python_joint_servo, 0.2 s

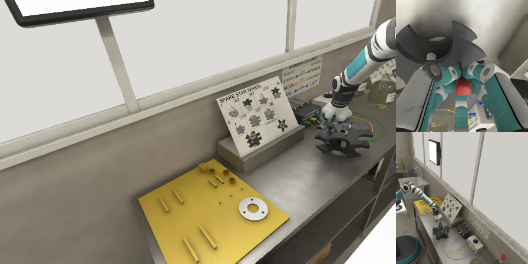R joints 46 35 96 -2 33 -6, 502 -466 965, 19 -23 -95, 76 -58 29, 13, tips 0 -15 146, 14 -6 147, 8 12 146, -9 10 146, -13 -5 147. Torso joints 701. Base. Camera 105 424 1489, 78 -39 -48, -52 -84 -16
arm.servo_j([0.805, 0.604, 1.668, -0.037, 0.568, -0.113])
arm.gripper.move(0.013)
arm.move_thumb(0.000, -0.015, 0.146)
arm.move_index(0.014, -0.006, 0.147)
arm.move_middle(0.008, 0.012, 0.146)
arm.move_ring(-0.009, 0.010, 0.146)
arm.move_little(-0.013, -0.005, 0.147)
torso.move(0.701)
base.move(0.000, 0.000, 0.000)

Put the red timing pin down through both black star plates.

arm.servo_j([0.805, 0.613, 1.668, -0.039, 0.560, -0.112])
arm.gripper.move(0.000)
arm.move_thumb(-0.002, -0.004, 0.140)
arm.move_index(-0.004, -0.001, 0.136)
arm.move_middle(0.001, 0.001, 0.138)
arm.move_ring(0.000, -0.001, 0.138)
arm.move_little(-0.001, -0.002, 0.140)
